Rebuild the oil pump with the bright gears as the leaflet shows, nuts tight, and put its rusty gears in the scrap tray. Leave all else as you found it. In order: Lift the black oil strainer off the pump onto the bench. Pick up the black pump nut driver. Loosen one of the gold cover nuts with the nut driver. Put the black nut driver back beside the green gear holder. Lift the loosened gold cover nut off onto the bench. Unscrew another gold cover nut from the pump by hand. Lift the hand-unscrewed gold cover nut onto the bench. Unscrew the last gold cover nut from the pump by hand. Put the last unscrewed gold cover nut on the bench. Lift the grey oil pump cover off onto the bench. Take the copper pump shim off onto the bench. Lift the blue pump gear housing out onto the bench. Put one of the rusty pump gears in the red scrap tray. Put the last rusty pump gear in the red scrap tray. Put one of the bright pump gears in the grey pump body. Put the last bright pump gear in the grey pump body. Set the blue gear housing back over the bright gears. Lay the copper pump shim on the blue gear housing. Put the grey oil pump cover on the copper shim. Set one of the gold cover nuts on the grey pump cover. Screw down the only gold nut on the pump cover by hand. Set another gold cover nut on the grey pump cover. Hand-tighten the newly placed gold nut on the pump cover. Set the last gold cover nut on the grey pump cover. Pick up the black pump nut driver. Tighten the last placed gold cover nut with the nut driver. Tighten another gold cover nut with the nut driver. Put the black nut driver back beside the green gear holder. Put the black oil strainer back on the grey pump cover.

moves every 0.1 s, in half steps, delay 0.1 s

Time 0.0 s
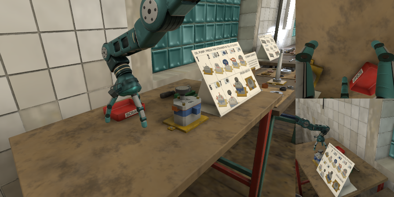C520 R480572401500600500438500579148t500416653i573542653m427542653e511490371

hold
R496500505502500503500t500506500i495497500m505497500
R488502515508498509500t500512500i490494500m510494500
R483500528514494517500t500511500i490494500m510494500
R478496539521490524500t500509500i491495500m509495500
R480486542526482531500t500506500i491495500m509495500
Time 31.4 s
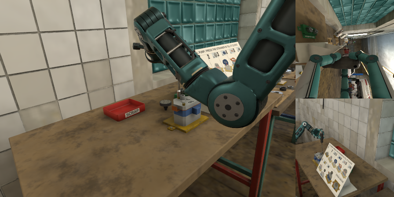C520 R526515421542508591556419481031t500480650i518511650m474515650e548538329

R507510493499410498500t498512495i468496483m542482470
R507510493499412498500t498512494i468496483m542482470
R505510494499416498500t498512494i468496483m542482470
R508510497497416499500t498512494i468496483m542482470
R507510500497412499500t498512494i468496483m542482470
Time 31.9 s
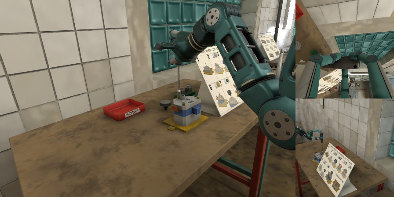C520 R526515419475507597555419520031t500480650i518511650m474515650e563541320

R510508500498414501500t498512494i468496483m542482470
R511508502498418501500t498512495i468496483m542482471
R508502502498442501500t498511495i468496483m542482471
R503496501497476499500t498511495i468496483m542482471
R494494499499516498500t498512494i468496483m542482470
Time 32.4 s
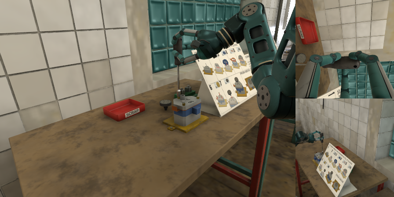C520 R527515418423507564533419549031t500480650i518510650m474515650e570537338

R489494498499548498500t498512494i469496483m542482470
R488496496500572500500t498512494i469496483m542482470
R489498498500582500500t498512494i469496483m542482470
R492500498502586499500t498512494i469496483m542482470
R492500503502584499500t498512494i469496483m542482470
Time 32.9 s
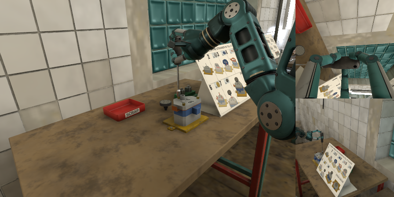C520 R525515419472509596553419523031t500480650i518510650m474515650e564541323

R492498506503582501500t498512494i469496483m542482470
R491498508501584502500t498512494i469496483m542482470
R491498508500588500500t498512494i469496483m542482470
R494498509500590500500t498512494i469496483m542482470
R494498509502592499500t498512494i469496483m542482470
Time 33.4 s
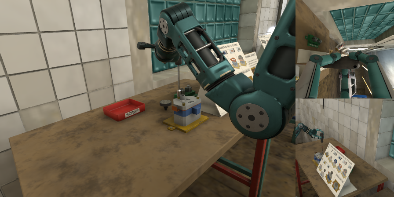C520 R526515421545508589555419480031t500480650i518510650m474515650e546537330

R497498509500592500500t498512494i469496483m542482470
R500498510500588500500t498512494i469496483m542482470
R502498511501582502500t498512494i469496483m542482470
R504500509500576500500t498512494i469496483m542482470
R504500507498566501500t498512494i469496483m542482470
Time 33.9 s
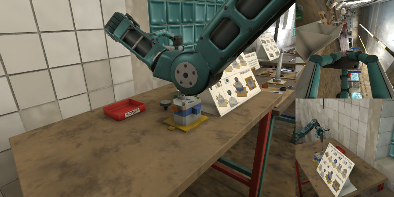C520 R527514422594507534525419447031t500480650i518510650m474515650e523518350

R503500505498554501500t498512494i469496483m542482470
R503500505501546502500t498512494i469496483m542482470
R503502505501540502500t498512494i469496483m542482470
R504506502t498512495i469496483m542482471
R500512500498502501500t498512495i469496483m542482471
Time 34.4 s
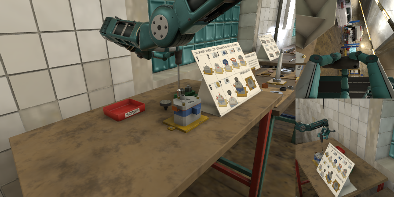C520 R528515422600507496504419441031t500480650i518510650m474515650e516496365

R498512497498478501500t498512494i469496483m542482470
R496506493498462501500t498512494i468496483m542482470
R496508491498452501500t498512495i468496483m542482471
R497508492500442500500t498512495i468496483m542482471
R497508492499434498500t498512495i468496483m542482471
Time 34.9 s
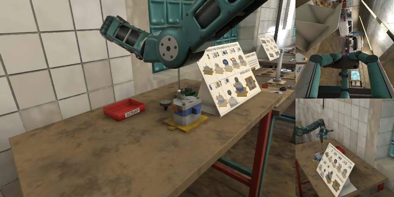C520 R527515422596508528523419445031t500480650i518511650m474515650e522515353

R500508490499426498500t498512494i468496483m542482471
R502508489499418498500t498512494i468495483m542482471
R502508489499412498500t498512494i468495483m542482471
R505510489499410498500t498512494i468495482m542483470
R506510491499408498500t498512494i468495482m542483470
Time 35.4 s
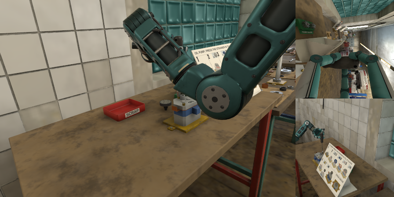C520 R526515421554508584553419473031t500480650i518511650m474515650e543536332

R508510490499408498500t498512494i468495482m542483470
R508510490499410498500t498512495i468495483m542483471
R509510492499414498500t498512495i468495483m542483471
R508510494499416498500t498512495i468495483m542483471
R508510497499414498500t498512494i468495482m542483471
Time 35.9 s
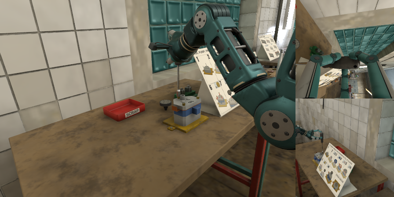C520 R526515420481507598556419517031t500480650i518511650m474515650e563541321

R509510499499412498500t498512494i468495482m542483471
R512508499499414498500t498512494i468495482m542483471
R513508501499420498500t498512494i468495482m542483471
R508506502498444501500t498512494i468495482m542483471
R504506499498474501500t498512494i468495482m542483471
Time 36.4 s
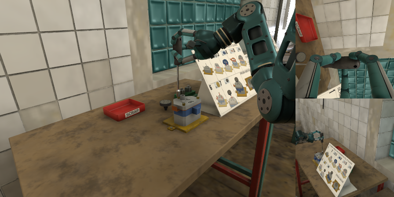C520 R526515418424507565534419548031t500480650i518511650m474515650e570537338

R499506498499492498500t498512494i468495482m542483471
Rt498512494i468495482m542483471
Rt498512494i468495482m542483471
Rt498512494i468495482m542483471
R500502500500504500500t498512494i468495482m542483471
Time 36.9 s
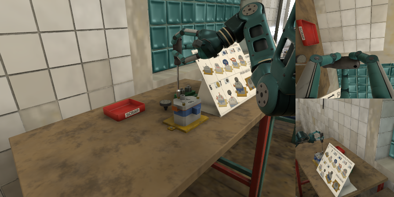C520 R526515418422507562532419549031t500480650i518511650m474515650e571537339

R499494498500508500500t498512494i468495482m542483471
R495492496499526498500t498512494i468495482m542483471
R491494497501552497500t498512494i468495483m542483471
R488498496502572499500t498512494i469495483m542483471
R488498496500580500500t498512494i469495483m542483471
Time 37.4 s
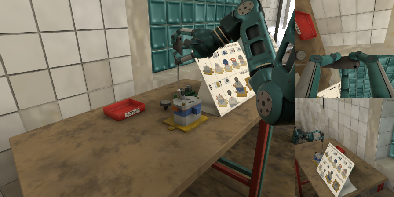C520 R526515419446509584545419537031t500480650i518510650m474515650e566540329

R489498498500582500500t498512494i469495483m542483471
R491498504502582499500t498512494i469495483m542483471
R492500506503582501500t498512494i468495483m542483471
R493498507503584501500t498512495i468495483m542483471
R493498507500588500500t498512495i469495483m542483471
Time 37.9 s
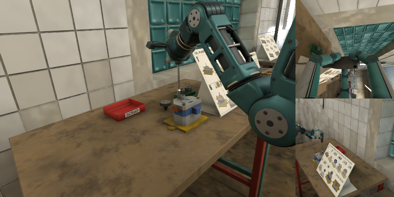C520 R526515420515508599558419498030t500480650i518510650m474515650e556540324

R491498508500590500500t498512494i469495483m542483471
R494498509500592500500t498512494i469495483m542483471
R497498509500590500500t498512494i469495483m542483471
R500498510500588500500t498512494i469495483m542483471
R502498511500582500500t498512494i469495483m542483471
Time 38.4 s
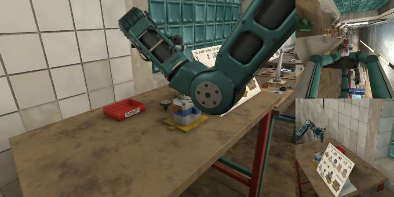C520 R526514422581508559539419457031t500480650i518510650m474515650e530527342

R504498509500576500500t498512494i469495483m542483471
R503500508500566500500t498512494i469495483m542483471
R504502507501554502500t498512494i469495482m542483471
R504502507499546503500t498512494i469495482m542483471
R505500504498540501500t498512494i469495483m542483471
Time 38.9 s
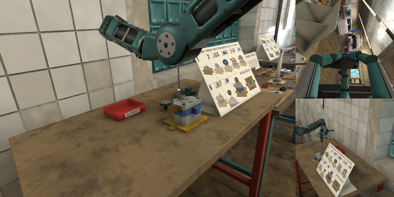C520 R527514422600507507510419442030t500480650i518510650m474515650e517504361

R503498501498524501500t498512494i469495483m542483471
Rt498512494i469495483m542483471
Rt498512494i469495483m542483471
Rt498512494i469495483m542483471
R500502500t498512494i469495483m542483471
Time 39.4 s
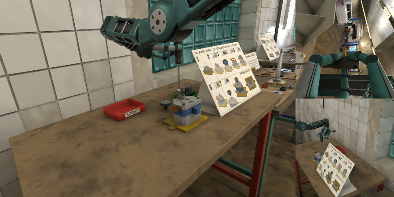C520 R528514422600508496504419442030t500480650i518510650m474515650e516496365

R500508500t498512495i469495483m542483471
R500512500500494500500t498512495i469495483m542483471
R499508498501476502500t498512494i469495483m542483471
R497506495501460502500t498512494i468495483m542483471
R497506492500450500500t498512494i468495483m543483471
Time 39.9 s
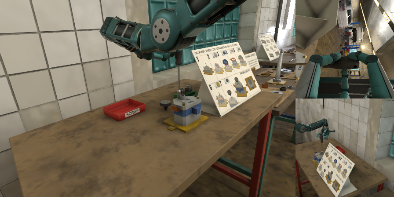C520 R527515422599509510513419443031t500480650i518510650m474515650e518506359

R497506492500442500500t498512494i468495482m543483471
R497506492500434500500t498512494i468495482m542483471
R500506493499426498500t498512494i468495482m542483471
R500508490499418498500t498512494i468495482m543484471
R502508489500412500500t498511494i468495482m543484471
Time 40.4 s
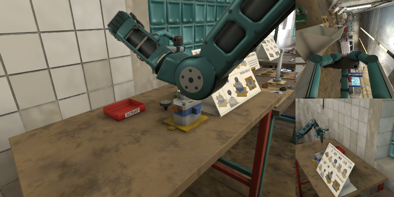C520 R526515422576509564543419460031t500480650i518510650m474515650e533529340

R503508491500410500500t498511494i468495482m543484471
R506508491500408500500t498511494i468495482m543484471
R507508493500408500500t498511494i468495482m543484471
R507508493500410500500t498511495i468495482m543484471
R507508493499414498500t498511495i468495482m543484471
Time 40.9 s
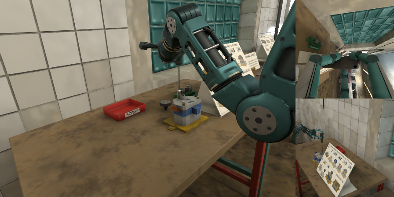C520 R526515420508508599559419502031t500480649i518510650m474515650e558541323

R505508494499416498500t498511495i468495482m543484471
R507508496498416501500t498512495i468495482m542484471
R509508499498412501500t498512495i468495482m542484471
R510506500498414501500t498511495i468495482m543484471
R510506500500422500500t498511494i468495482m543484471
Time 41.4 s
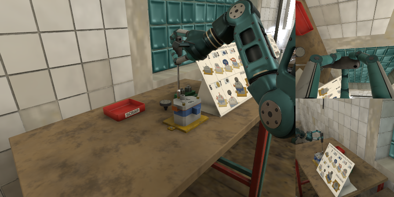C520 R526515419439507579542419541031t500480650i518510650m474515650e568540330

R506500501500450500500t498511494i468495482m543484471
R502492499497484499500t498511494i468495482m543484471
R493492497497524499500t498512495i468495482m543484471
R489494498499554498500t498511495i469495483m543484471
R488498496500574500500t498511495i469495482m543484471
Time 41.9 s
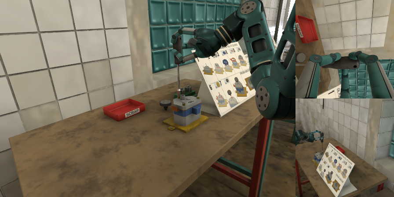C520 R526514419436509576540419543031t500480650i518510650m474515650e568539333

R489498498500584500500t498512495i469495483m543484471
R491500501500584500500t498512495i469495483m543484471
R493498504502584499500t498512495i469495483m543484471
R493498507502584499500t498512494i469495482m543484471
R492498506503584501500t498512494i469495482m543484471
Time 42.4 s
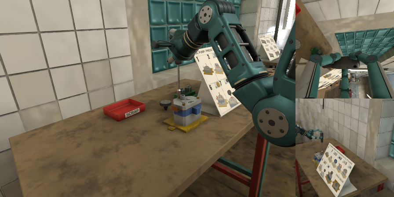C520 R526514420504509600558419505030t500480650i518510650m474515650e559541323

R491498508503588501500t498512494i469495482m543484471
R493498507500590500500t498512495i469495483m543484471
R494498509500592500500t498512495i469495483m543484471
R497498509500590500500t498512495i469495483m543484471
R501498512500588500500t498512494i469495483m543484471
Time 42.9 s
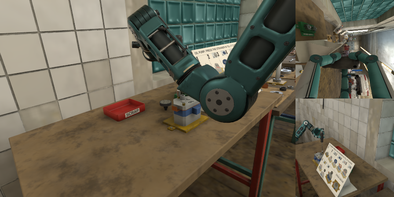C520 R526514422573508568544419462030t500480650i518510650m474515650e534530339

R502498511501580502500t498512494i469495483m543484471
R504500509500574500500t498512494i469495483m543484471
R504500507498564501500t498512494i469495483m543484471
R503500505498554501500t498512494i469495483m543484471
R503500505499546503500t498512494i469495483m543484471
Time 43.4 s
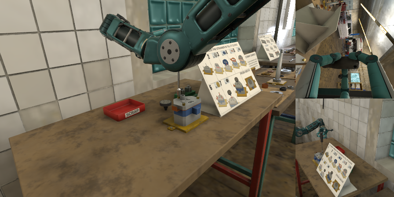C520 R527514422599508512513419443030t500480650i518510650m474515650e518507359

R504504502501536502500t498512494i469495482m543484471
R503508501t498512494i469495482m543484471
R499514498498494501500t498512494i469495483m543484471
R498508497498470501500t498512494i469495483m543484471
R497506492498456501500t498511494i468495482m543484471
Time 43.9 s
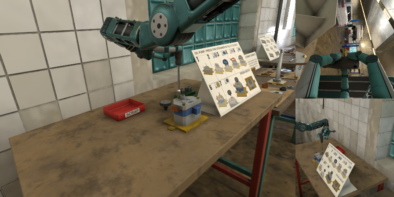C520 R527515422600508504509419442030t500480650i518510650m474515650e517502362

R497506492500448500500t498511494i468495482m543484471
R497506492500440500500t498512495i468495483m543484471
R499506491499432498500t498512495i468495483m543484471
R500508490499422498500t498511495i468495483m543484471
R502508489499414498500t498512494i468495482m543484471
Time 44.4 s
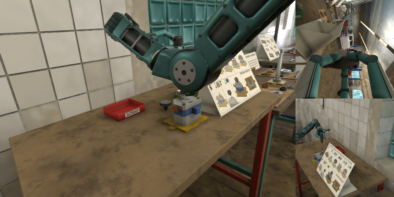C520 R526515422583508555538419455031t500480650i518510650m474515650e529526343

R504508488499410498500t498512494i468495482m543484471
R505508489499408498500t498511494i468495482m543484471
R506508491499408498500t498511494i468495482m543484471
R507508493499408498500t498511494i468495482m543484471
R509508492500412500500t498511495i468495482m543484471
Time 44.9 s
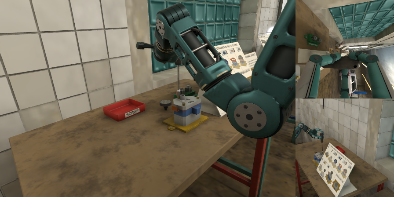C520 R526515421519508598559419496031t500480649i518510650m474515650e555540325

R509508492500416500500t498511495i468495482m543484471
R508508494499416498500t498511495i468495482m543484471
R508508497499414498500t498511495i468495482m543484471
R509508499499412498500t498511495i468495482m543484471
R510506500500416500500t498511495i468495482m543484471
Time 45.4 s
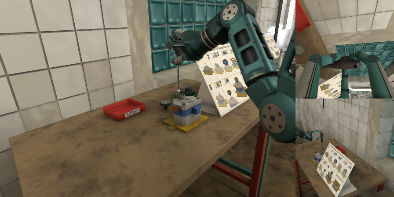C520 R525515419447508585546419536031t500480649i518510650m474515650e566540327

R510506500498428501500t498511495i468495482m543484471
R507504500498454501500t498511495i468495482m543484471
Rt498511495i468495482m543484471
Rt498511495i468495482m543484471
Rt498511495i468495482m543484471
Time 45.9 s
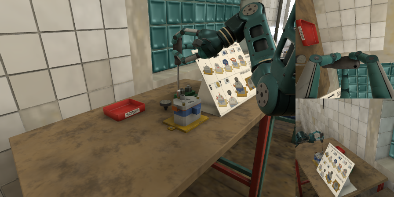C520 R526515418422507562532419550031t500480649i518510650m474515650e571537339

R499504498t498511495i468495482m543484471
R500498500499504498500t498511495i468495482m543484471
R497492499499514498500t498511495i468495482m543484471
R492492498500536500500t498511495i468495482m543484471
R489496498500560500500t498511495i468495482m543484471
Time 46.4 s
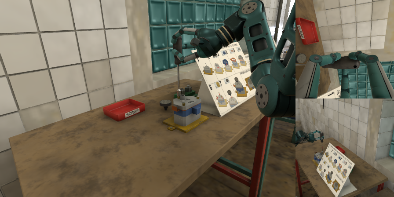C520 R526514419430508571537420546030t500480650i518510650m474515650e569538336

R488500496500578500500t498511495i468495482m543484471
R489498498502586499500t498511495i468495482m543484471
R491498501502584499500t498511495i468495482m543484471
R493498504502582499500t498511495i468495482m543484471
R493498507500582500500t498511495i468495482m543484471
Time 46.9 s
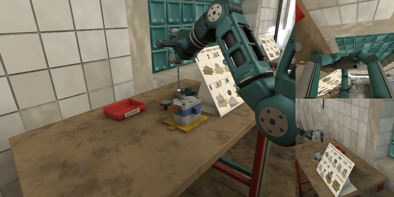C520 R525514420493509599557419511030t500480650i518510650m474515650e561541322

R493498507501586502500t498511495i468495482m543484471
R493498507501590502500t498511495i468495482m543484471
R493498507502592499500t498511495i468495482m543484471
R496496508500592500500t498511495i468495482m543484471
R500498510500590500500t498511495i468495482m543484471
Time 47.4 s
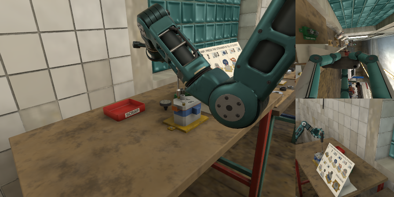C520 R526514421565508576549419467030t500480650i518510650m474515650e538533336

R502498511500584500500t498511495i468495482m543484471
R502498511500578500500t498511495i468495482m543484471
R503500508498572501500t498511495i468495482m543484471
R504500507498562501500t498511495i468495482m543484471
R503500505498552501500t498511495i468495482m543484471
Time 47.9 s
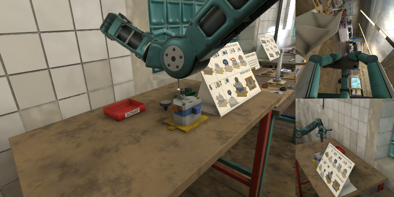C520 R527514422598508518517419444030t500480650i518510650m474515650e519510356

R503500505501546502500t498511495i468495482m543484471
R504500502501532502500t498511495i468495482m543484471
Rt498511495i468495482m543484471
R502502499498502501500t498511495i468495482m543484471
Rt498511495i468495482m543484471
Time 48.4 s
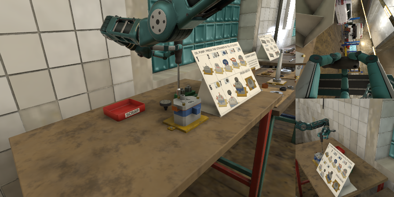C520 R528514422600508495504419441030t500480650i518510650m474515650e516496366

Rt498511495i468495482m543484471
Rt498511495i468495482m543484471
R500506500500498500500t498511495i468495482m543484471
R499510498500496500500t498511495i468495482m543484471
R498510497499484498500t498511495i468495482m543484471
